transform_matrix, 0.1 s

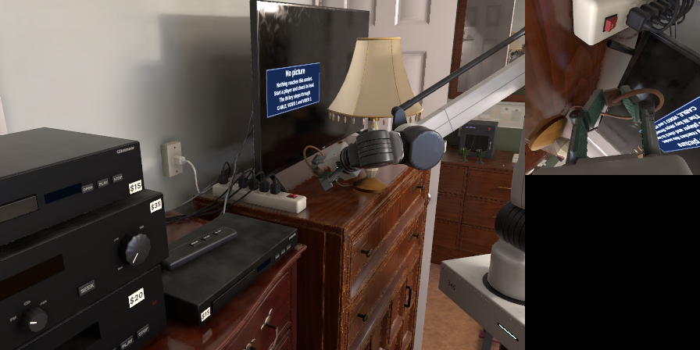R 551 -208 1337, 20 -87 -44, 70 -19 68, 25. Base. Camera 955 873 1693, -21 -93 -30, -97 23 -2
matrix: 0.680 0.705 0.202 0.551 0.452 -0.185 -0.873 -0.208 -0.577 0.685 -0.444 1.337; gripper: 0.025
base: 0.000 0.000 0.000

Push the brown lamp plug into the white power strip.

matrix: 0.800 0.577 0.166 0.564 0.423 -0.344 -0.839 -0.216 -0.427 0.741 -0.519 1.346; gripper: 0.016
